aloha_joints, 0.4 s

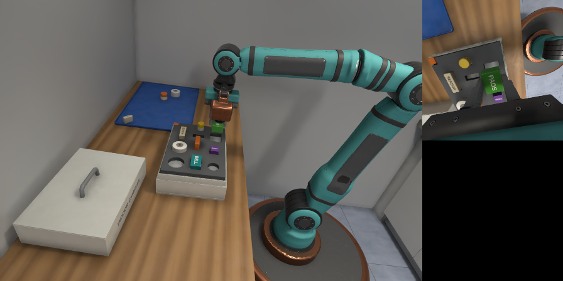R joints -6 -19 115 0 84 -97, 462 41 978, 0 0 -100, -97 -23 0, 39. Base. Camera 322 850 1442, 16 -82 -55, -96 -26 12
[-0.103, -0.328, 2.009, -0.002, 1.458, -1.695, 0.35, 0.000, 0.000, 0.000]

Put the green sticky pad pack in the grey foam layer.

[-0.099, -0.328, 2.039, -0.002, 1.428, -1.699, 0.30, 0.000, 0.000, 0.000]
